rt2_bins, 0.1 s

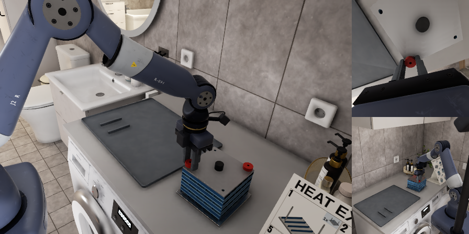R 566 -73 128, 0 0 -100, 9 -100 0, 29. Base. Camera 239 -547 618, 42 75 -51, 88 -47 5

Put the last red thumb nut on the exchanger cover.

0 128 128 128 128 128 128 153 128 128 128
